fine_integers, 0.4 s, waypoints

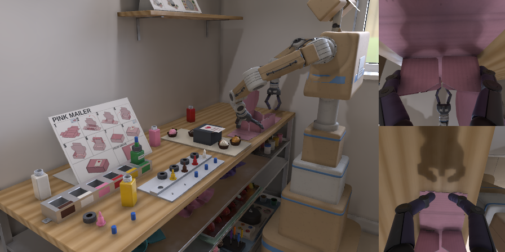R 401 -265 60, 0 -4 -100, -100 -1 0, 25, tips 0 -21 146, 0 20 146. L 402 116 33, 0 -71 -70, 100 1 0, 126, tips 0 78 143, 0 -84 139. Base. Camera -286 1677 578, 56 -77 -31, -81 -58 -1
40118,-26528,5961,22083,-21922,448,2516,0,-2142,14553,0,2034,14635,40211,11573,3275,17522,17610,-7292,12610,0,7782,14292,0,-8366,13936,0,0,0

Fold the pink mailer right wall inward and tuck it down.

39363,-25930,1412,21310,-21435,1805,2521,0,-2128,14551,0,2086,14630,40201,11562,3288,17520,17607,-7296,12610,0,6290,14786,0,-6258,14739,3,-4,0
